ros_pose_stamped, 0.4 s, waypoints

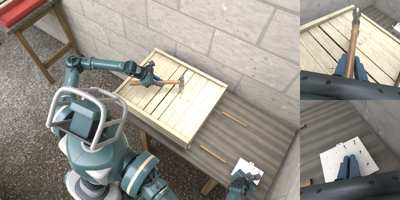R 411 -603 41, 70 -19 -69, -26 -97 1, 5. L 526 33 207, 43 -61 -67, -82 -57 -1, 20. Base. Camera -81 -406 1287, 38 34 -86, 60 -80 -5
right_pose: {position: {x: 0.4108, y: -0.6032, z: 0.0406}, orientation: {x: 0.911, y: -0.118, z: 0.391, w: 0.054}}
right_gripper: {position: 0.0049}
left_pose: {position: {x: 0.5261, y: 0.0334, z: 0.2069}, orientation: {x: 0.808, y: -0.424, z: 0.365, w: 0.184}}
left_gripper: {position: 0.0202}
base: {forward: 0.0000, left: 0.0000, turn_left: 0.000}

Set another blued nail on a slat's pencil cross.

right_pose: {position: {x: 0.4100, y: -0.6029, z: 0.0410}, orientation: {x: 0.911, y: -0.118, z: 0.392, w: 0.054}}
right_gripper: {position: 0.0003}
left_pose: {position: {x: 0.5258, y: 0.0335, z: 0.2085}, orientation: {x: 0.806, y: -0.423, z: 0.369, w: 0.185}}
left_gripper: {position: 0.0000}
